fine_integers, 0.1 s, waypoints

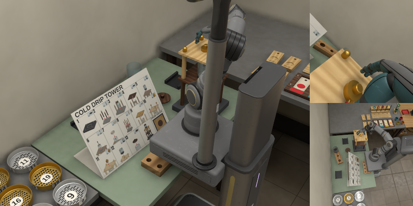R 216 -270 357, 6 -2 -100, 99 -10 6, 81, tips 13 -10 103, 20 89 104, 5 90 105. Base. Camera -516 1022 1237, 48 -61 -63, -79 -61 -1
21638,-27020,35663,22851,20736,467,8060,1297,-1041,10317,2000,8898,10433,545,8990,10530,0,0,0

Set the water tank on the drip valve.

21638,-27020,37163,22816,20798,462,8060,1307,-1096,10318,1991,8904,10468,537,8961,10497,47,40,-1
